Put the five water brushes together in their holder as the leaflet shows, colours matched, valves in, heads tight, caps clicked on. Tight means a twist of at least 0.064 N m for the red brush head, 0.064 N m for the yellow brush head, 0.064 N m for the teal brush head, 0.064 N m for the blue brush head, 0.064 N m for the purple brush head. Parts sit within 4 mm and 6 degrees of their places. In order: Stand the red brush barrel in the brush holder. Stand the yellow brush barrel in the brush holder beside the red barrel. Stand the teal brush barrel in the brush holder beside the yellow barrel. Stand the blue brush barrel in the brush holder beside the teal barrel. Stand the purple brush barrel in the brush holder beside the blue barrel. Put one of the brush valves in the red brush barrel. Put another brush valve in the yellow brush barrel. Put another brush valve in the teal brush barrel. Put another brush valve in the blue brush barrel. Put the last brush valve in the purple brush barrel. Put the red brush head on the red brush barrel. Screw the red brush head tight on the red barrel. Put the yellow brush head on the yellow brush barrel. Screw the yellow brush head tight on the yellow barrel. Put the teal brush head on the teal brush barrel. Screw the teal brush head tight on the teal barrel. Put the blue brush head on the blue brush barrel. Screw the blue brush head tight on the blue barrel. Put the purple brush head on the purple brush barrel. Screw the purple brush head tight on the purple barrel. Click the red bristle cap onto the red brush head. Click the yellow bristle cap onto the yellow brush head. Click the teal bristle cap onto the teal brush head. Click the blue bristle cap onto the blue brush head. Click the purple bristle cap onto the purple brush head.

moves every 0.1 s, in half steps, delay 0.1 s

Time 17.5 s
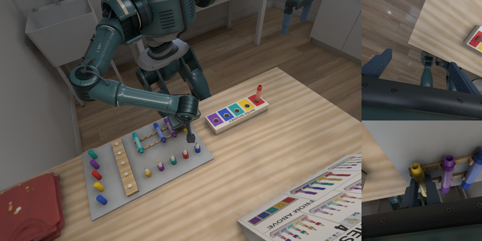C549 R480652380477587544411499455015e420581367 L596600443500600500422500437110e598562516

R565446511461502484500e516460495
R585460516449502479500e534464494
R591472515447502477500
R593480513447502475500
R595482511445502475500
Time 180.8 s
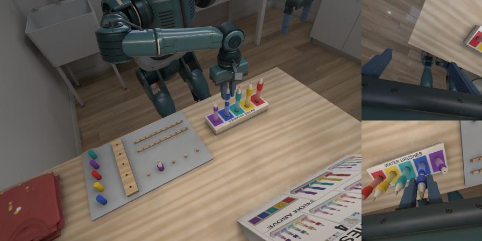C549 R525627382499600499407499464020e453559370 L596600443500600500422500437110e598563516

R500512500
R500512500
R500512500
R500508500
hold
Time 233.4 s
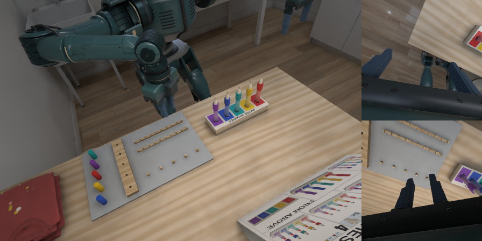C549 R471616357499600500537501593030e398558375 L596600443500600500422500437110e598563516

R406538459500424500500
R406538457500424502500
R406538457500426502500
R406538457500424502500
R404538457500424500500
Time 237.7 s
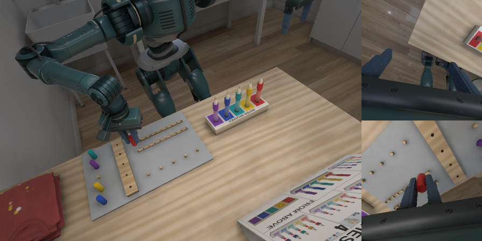C549 R449629348498600499400498495018e383570383 L596600443500600500422500437110e598563516

R600472545502488500500
R600470545500490500500
R601470547500490500500e574460464
R601468547500490498500
R600468545500490498500
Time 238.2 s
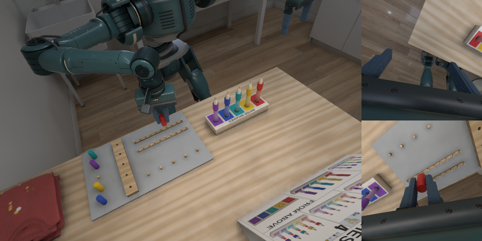C549 R475621360498600499401498485018e402560373 L596600443500600500422500437110e598563516

R598470545502488500500
R600470545500488500500
R600470545500490498500
R601470547500490498500e598468497
R599470547500490498500
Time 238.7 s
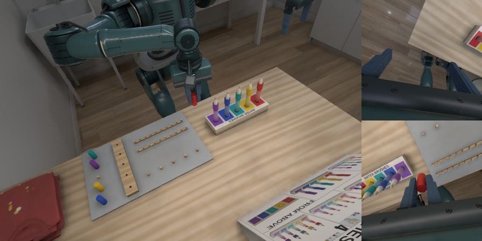C549 R502613372498600499403498476018e427553369 L596600443500600500422500437110e598563516

R600468545500490500500
R600470545500488500500
R600470545500488500500
R599470547500490498500
R598470545500490498500e596484539
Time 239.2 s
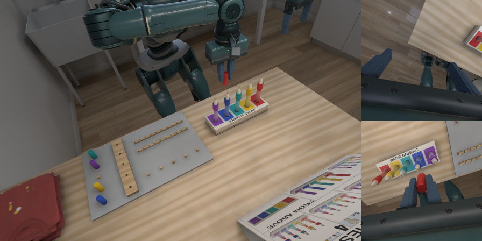C549 R528605384498600499406498466018e455548374 L596600443500600500422500437110e598563516

R600472545500490498500e597486547
R602476545500490498500e599492555
R598488545500490500500
R582524536500490500500
R561560527500492498500
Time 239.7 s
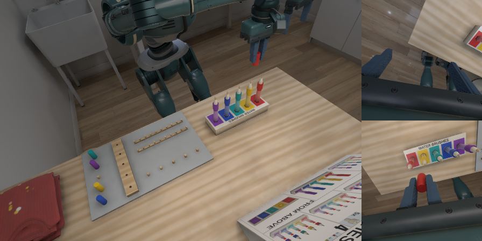C549 R553602396498600499409498458018e480548388 L596600443500600500422500437110e598563516

R535570512
R512556503
R502530498
hold
hold
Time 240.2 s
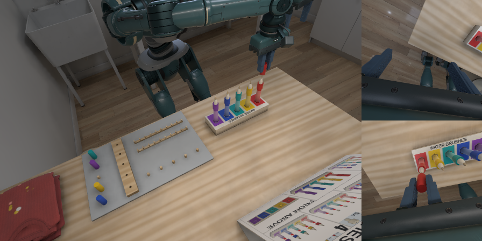C549 R558613398499600499410499456018e484555389 L596600443500600500422500437110e598563516

hold
R500512500
R500524500
R498532500
R498532500
R500530500
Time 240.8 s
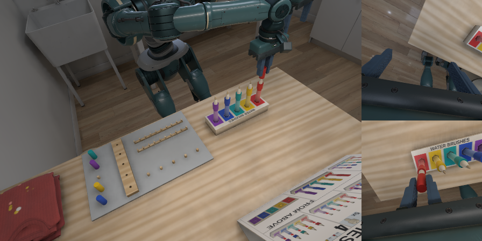C549 R558619398499600499410499456018e484557388 L596600443500600500422500437110e598563516

R500530500
R500528500
R500526500
R500516500
hold
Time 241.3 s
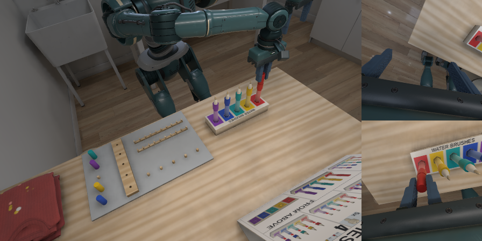C549 R558624398500600499410499456018e484560388 L595600443500600500422500437110e598563516

hold
R500510500
R500504500500500500513
R500502500
R500496500
hold
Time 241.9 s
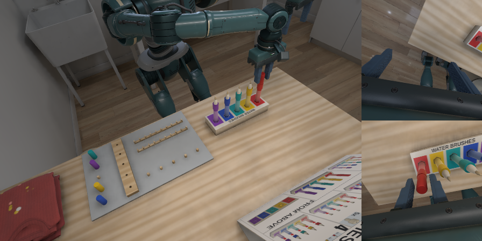C549 R558624398499600499410499456031e484560388 L596600443500600500422500437110e598564516

R500490500
R500472500
R498446498
R492418494
R479404489500502500500
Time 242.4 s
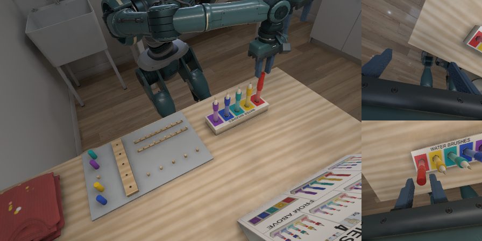C549 R557613397500600499410499457031e483555388 L596600443500600500422500437110e598563516

R453418476500506500500
R426448462500510502500e428462462
R409486451500510502500e413480450
R405514447500512502500e407494449
R403528447500512500500e405504453
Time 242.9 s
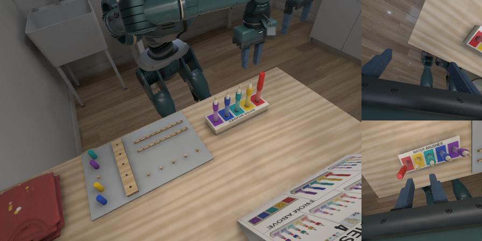C549 R539603387499600499407499464031e464547378 L596600443500600500422500437110e598563516

R403532447500512500500
R403532447500512502500
R403532449502512502500
R403532449500512502500
R403532447500512500500
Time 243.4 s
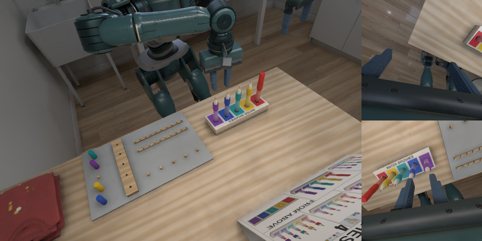C549 R513611373499600499403499474031e438552369 L596600443500600500422500437110e598564516

R403530447500512500500e406516495
R403530447500512502500
R405530449500512502500
R405532449500512502500
R403532447500512500500
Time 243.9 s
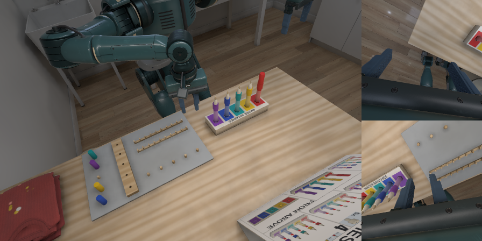C549 R488619359499600499401499485031e414558369 L596600443500600500422500437110e598563516

R403530447500512500500
R403530447500512500500e427524524
R405530447500512502500e435522525
R405530447500512500500e435524529
R403532449500512500500
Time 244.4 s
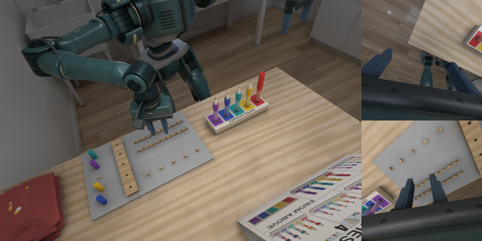C549 R463627346499600500400499496031e394565376 L596600443500600500422500437110e598563516

R403532447498512502500
R403530447500512502500
R403530447500512500500
R403530447500512500500
R405530449498512502500
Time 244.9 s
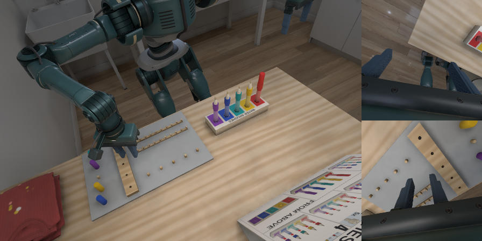C549 R437635332499600501400499507031e383571383 L596600443500600500422500437110e598563516

R405532449498512502500
R405532449500512500500
R411532450500510500500
R432528463500508500500
R459524476498506500500
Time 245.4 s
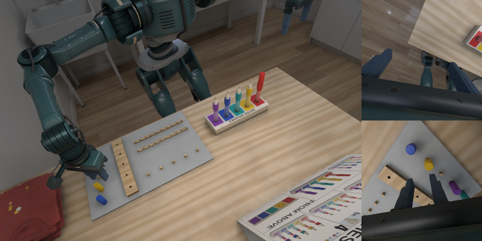C549 R414643319499600501401499516031e381573385 L596600443500600500422500437110e598563516

R481516489
R494506496
R500500500
hold
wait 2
R500518500502500502500
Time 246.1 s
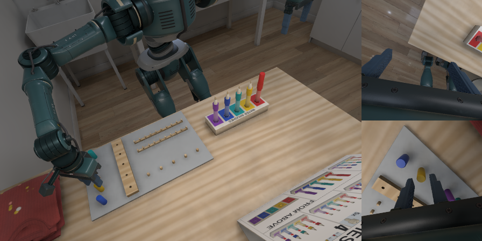C549 R411645318499600500402499517031e381574384 L596600443500600500422500437110e598563516

R500536500502500502495
R502542498
R500534498e512498491 Le500502500
R500520500
hold
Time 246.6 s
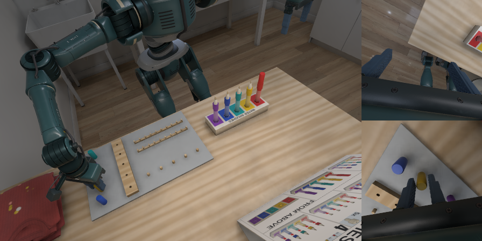C549 R411653318498600501402498517026e384574382 L596600443500600500422500437110e598564516

hold
R500500500500500500484
hold
hold
hold
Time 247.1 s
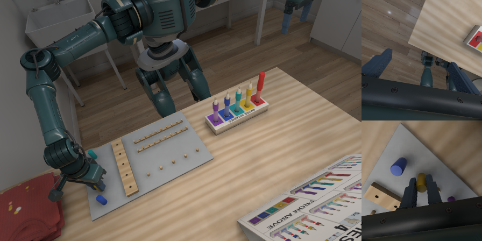C549 R412654318498600501402498517018e384574382 L596600443500600500422500437110e598564516

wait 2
R500474500
R504450504500498500500
R535440520500494500500
R568448539500490500500
R589454548500488500500
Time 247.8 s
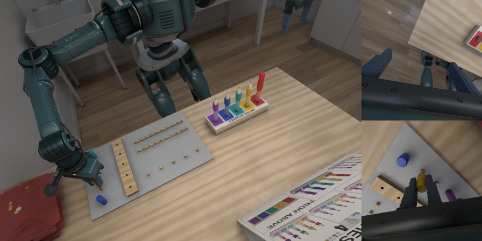C549 R416644320498600500401498515018e381573384 L595600443500600500422500437110e598564516

R595460551502488500500
R597464553502488500500
R597466553502488500500
R595466553500488498500e529478480
R595466551500486498500
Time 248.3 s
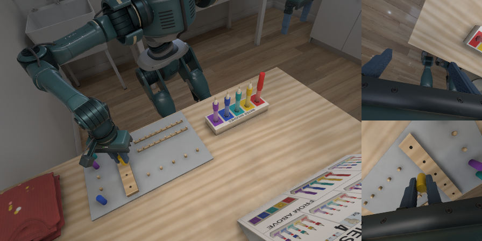C549 R441634334498600500400498504018e385570381 L596600443500600500422500437110e598564516

R595464551500486500500
R597464553502488500500
R595466553502488500500
R595466551502488498500
R595464553500486498500e567468475
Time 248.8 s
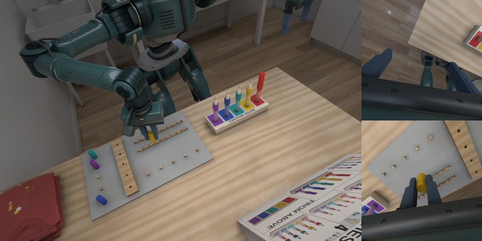C549 R466625348498600500400498492018e399563374 L596600443500600500422500437110e598564516

R595464553500486500500e575466476
R595464551500488500500e577466480
R595466551500488498500e581470484
R595464551500488498500e584468490
R595466551502488500500
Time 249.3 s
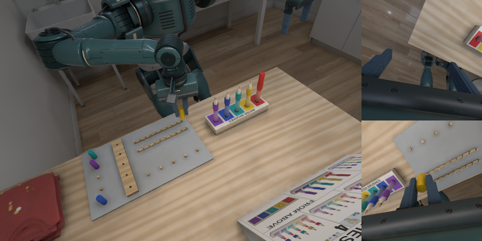C549 R491616361498600500402498480018e419555369 L596600443500600500422500437110e598564516

R597464551500486500500
R595466553500486498500
R595466553500488498500
R595466551500488498500e593474519
R595464551500488500500
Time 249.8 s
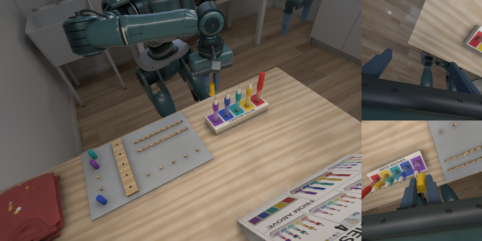C549 R516606375498600500405498469018e444548371 L596600443500600500422500437110e598564516

R595464551500488500500
R595472553500486498500
R593484551500486498500
R580520544500490498500
R562556533500494498500
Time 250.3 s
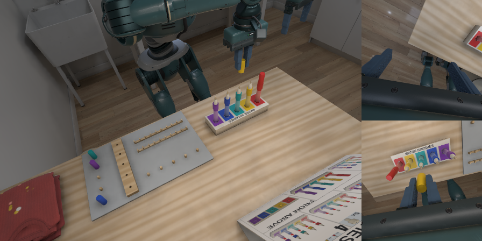C549 R541600389498600499409498459018e469547381 L596600443500600500422500437110e598564516

R533568516500496500500
R512556505
R502530500
R500510500
hold
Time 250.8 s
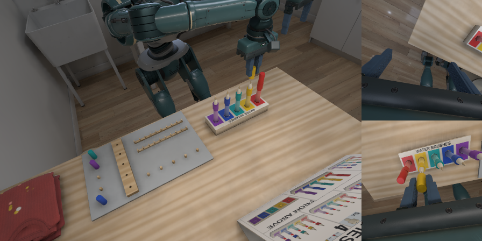C549 R547612392499600499410498456018e473553381 L596600443500600500422500437110e598564516

hold
R498506500500500498500
R498514500
R498524500e498502498
R500532500502500500500
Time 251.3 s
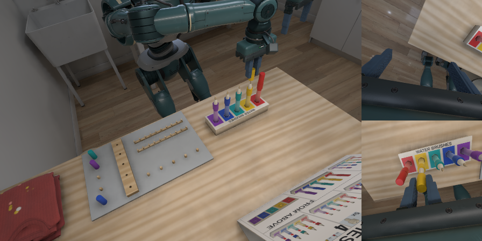C549 R547615392500600499410499456018e473553381 L596600443500600500422500437110e598564516

R500538500
R500540500
R500538500
R500532500
R500520500
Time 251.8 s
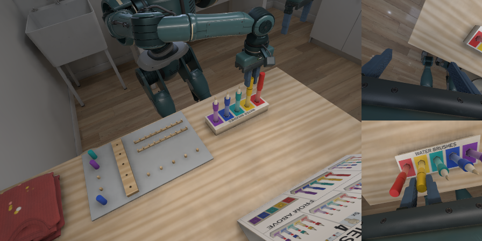C549 R547624392500600500410500456018e474558380 L596600443500600500422500437110e598564516

hold
hold
R500510500
R500504500500500500513
R500502500
R500496500
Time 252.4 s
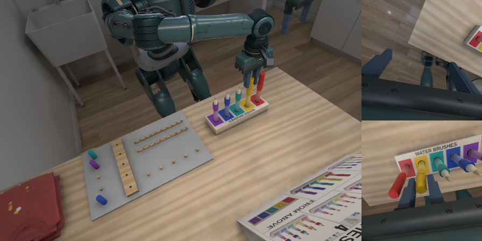C549 R547624392500600500410500456031e474558380 L596601443500600500422500437110e598564516

hold
R500490500
R500470498
R498444498
R490418497
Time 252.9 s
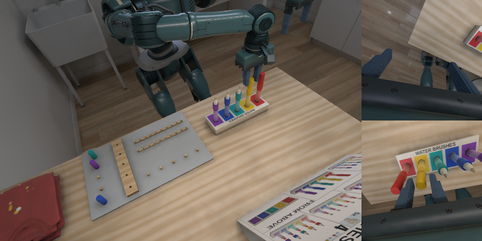C549 R547618392500600500410500456031e473555380 L596600443500600500422500437110e598564516

R476404495500502500500
R445420485500506500500
R417450478500508502500
R400490471500510502500e404482467
R394516469500510500500
